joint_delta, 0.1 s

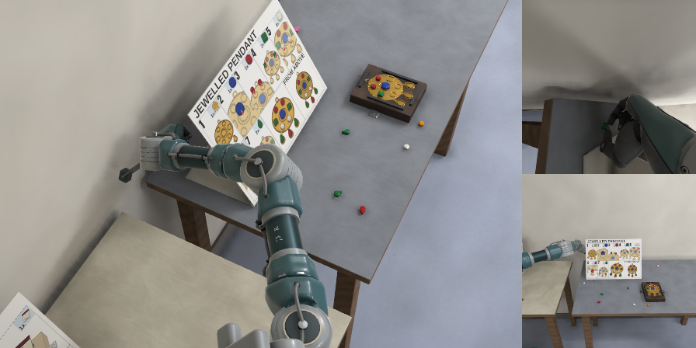R joints 94 74 -121 62 54 -63 55, 440 -722 19, -39 -25 -88, 53 -85 0, 3, tips 18 34 106, 18 58 108, 7 45 63, -10 42 56, -22 42 51. Torso joints 624. Base. Camera -2 304 1471, 14 -56 -81, -98 -19 -3

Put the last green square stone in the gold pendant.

R542516495602466431542498t500504498i500496498m500500500r500501499l500500500 T499 B500500500
